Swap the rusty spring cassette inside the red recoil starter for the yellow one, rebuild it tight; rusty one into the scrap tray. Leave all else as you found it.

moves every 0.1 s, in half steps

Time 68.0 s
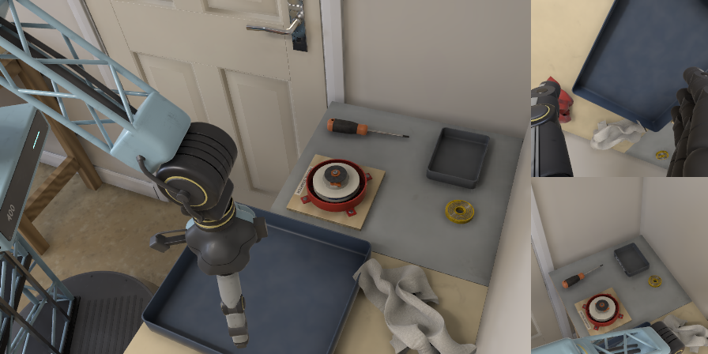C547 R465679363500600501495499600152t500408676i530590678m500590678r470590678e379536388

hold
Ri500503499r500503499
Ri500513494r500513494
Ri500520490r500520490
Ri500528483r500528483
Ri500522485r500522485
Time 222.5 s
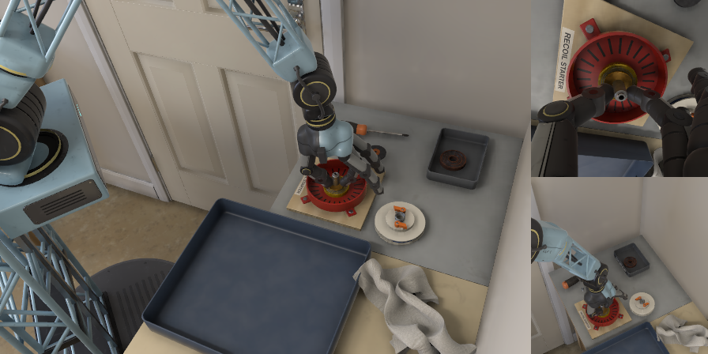C547 R510717446510599498598490484014t500481676i530595676m500518678r470594676e441550444

hold
Rt500506497r500501500
Rt500501498i500507496m500494497r500508496
Rt500493500i500517491m500504499r500520489
Rt500488501i500521488m500510500r500522487
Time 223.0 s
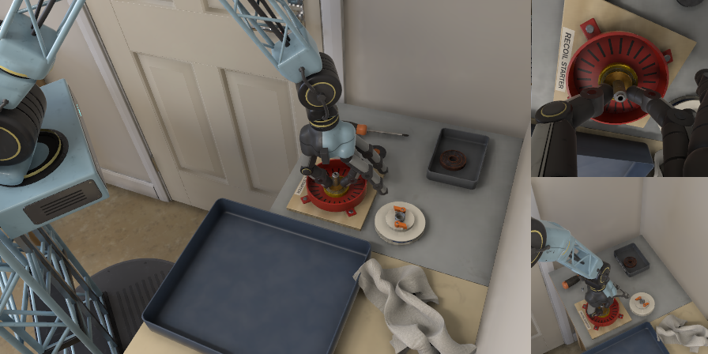C547 R510718446508600499598492484018t500479675i530607670m500520677r470607670e443551444

Rt500488501i500517488m500512501r500520486
Rm500510501r500514489
Rt500495500i500506495m500504500r500508493
Rt500498500i500506495
hold
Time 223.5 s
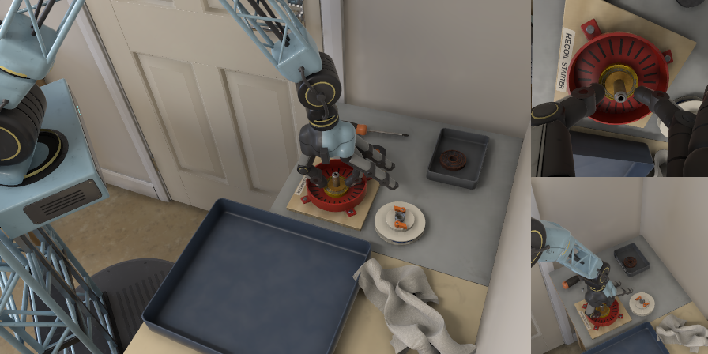C547 R510718446508600499598492484038t500468676i530617664m500530678r470624657e442551444

Ri500505496
Ri500505496
Ri500505496
Ri500505496
R500498500
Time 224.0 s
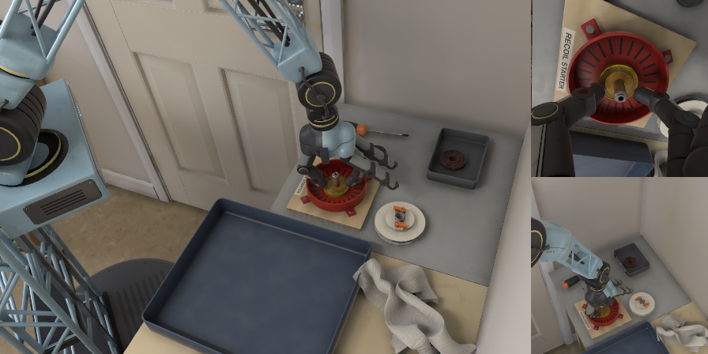C547 R510718446508600499598492484038t500468676i530623659m500530678r470624657e442551444

R500492500
R500486500
R500472500
R502460498
R510448492502500502500
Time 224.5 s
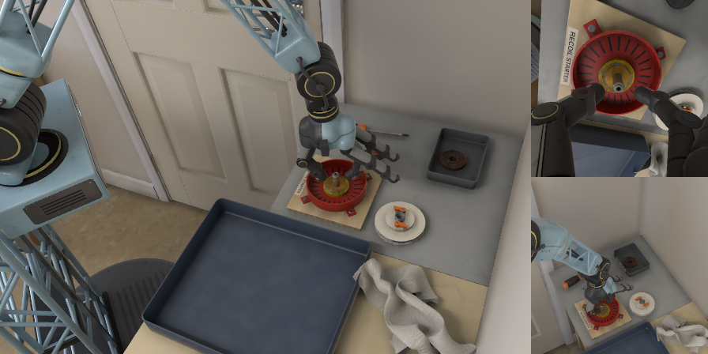C547 R510711446508600499598492484038t500468676i530624657m500530678r470624657e439548443

R521444484501498506500t500498500m500502500
R538448469500498508500t500496500m500504500
R553458457500496510500
R569470446500496508500m500502500
R581484438501494506500
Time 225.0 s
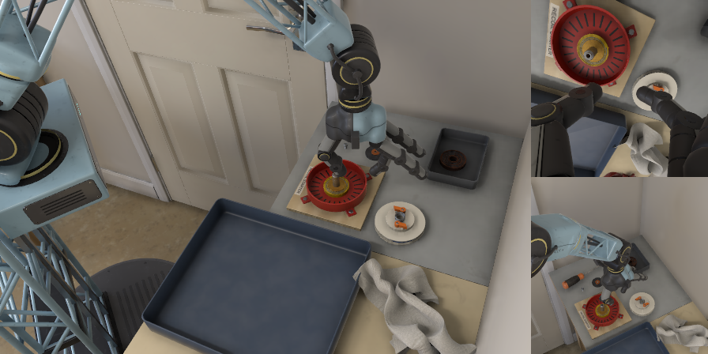C547 R523699436501600500599499487045t500465676i530625657m500533678r470624657e439548437

R584504434501494504500
R579524438500494500500e553554455
R565540447500496498500e550556463
R549550458500496498500e544554474
R531552475e536546484
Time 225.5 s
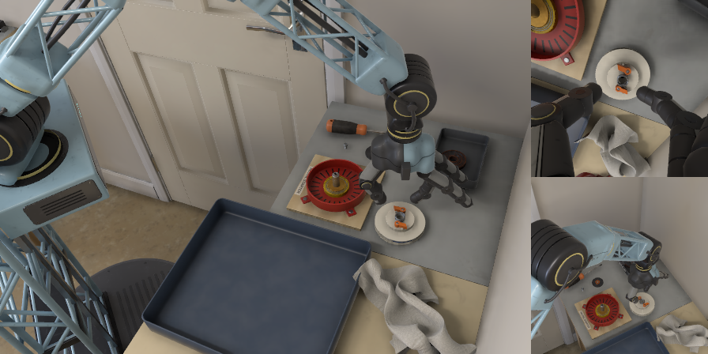C547 R541708422499600501600501492046t500464676i530625657m500533678r470624657e453562427

R518548489
R507534495
R500522498
R498510500
hold
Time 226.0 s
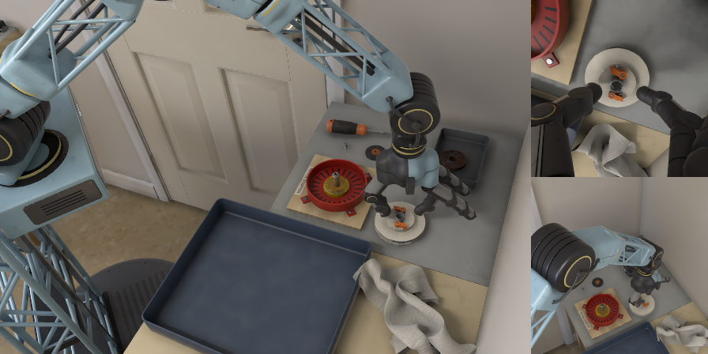C547 R542715421500600500600500492046t500464676i530625657m500533678r470624657e457568425

hold
R500500500
hold
R500504500
R500510500
R500516500
R498518500
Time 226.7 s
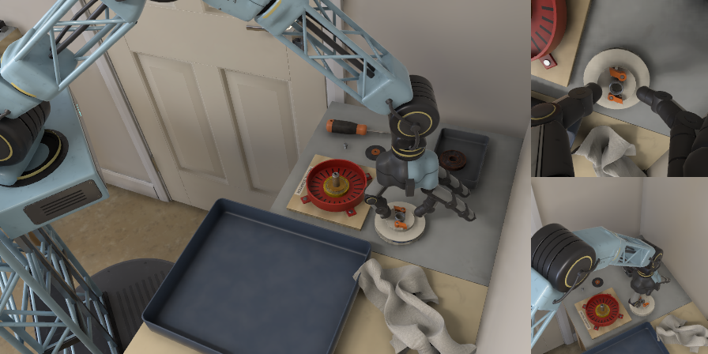C547 R542717421500600500600500492046t500464676i530625657m500533678r470624657e458569425

R498514500
R498510500
hold
hold
Rt500502500m500498500
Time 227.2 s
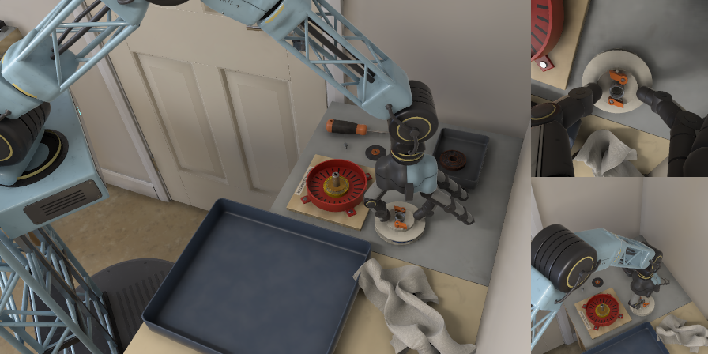C547 R542719421500600500600500492045t500465676i530625657m500533678r470624657e458570425

Rt500505500m500495500
hold
Rt500505500m500495500
Rt500505500m500495500
Rt500505500m500495500
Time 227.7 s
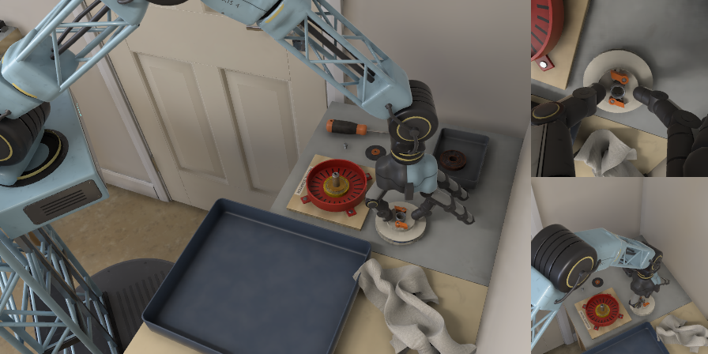C547 R542719421500600500600500492034t500470676i530625657m500528678r470624657e458570425

Rt500505500m500499500
R500502502t500501500m500499500
Rt500504499i500498501m500493498r500498502
Rt500507497i500494505m500487496r500495504
Rt500510497i500493506m500483495r500493506
R500502500i500492506r500492506
Ri500492506r500492506
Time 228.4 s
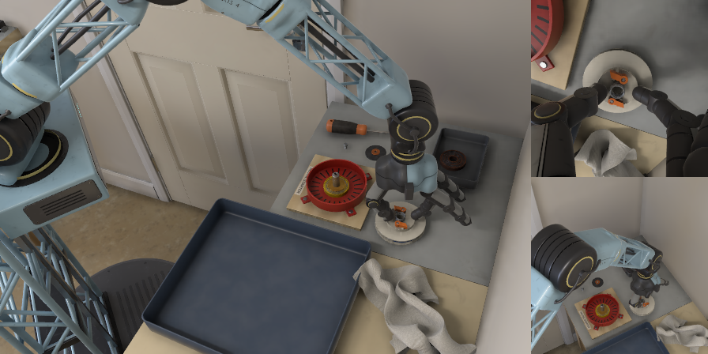C547 R542719421500600500600500492033t500471676i530618663m500528678r470618662e458570425

Ri500492506r500492506
Ri500492505r500492505
Ri500492505r500492505
Ri500492505r500492505
Ri500492505r500492505
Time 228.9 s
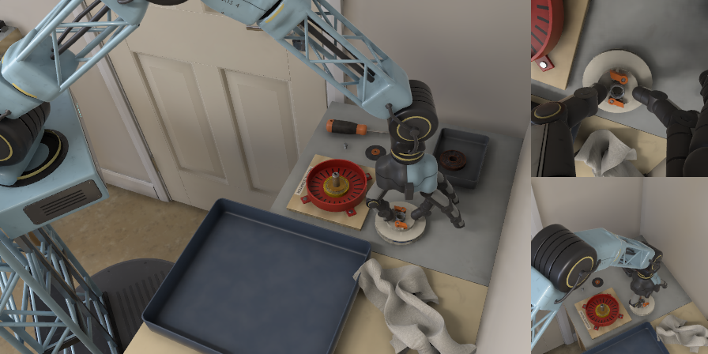C547 R542719421500600500600500492033t500471676i530606671m500528678r470606670e458570425

Ri500492504r500492504
R500500500r500491504
R500498500
R500492500i500496501r500496502
R500486500
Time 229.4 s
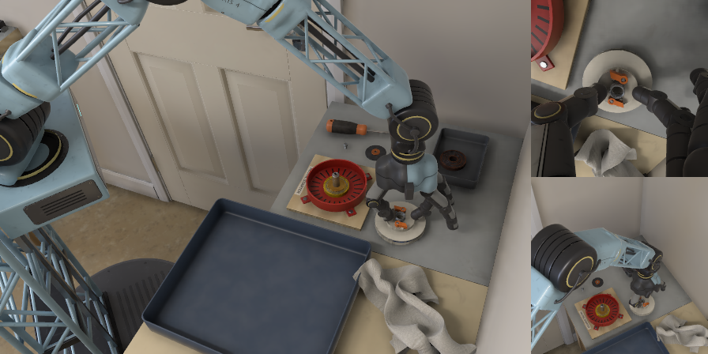C547 R542718421500600500600500492033t500471676i530597675m500527679r470595675e458569425

R500484500
R500488500
R500492500
hold
hold
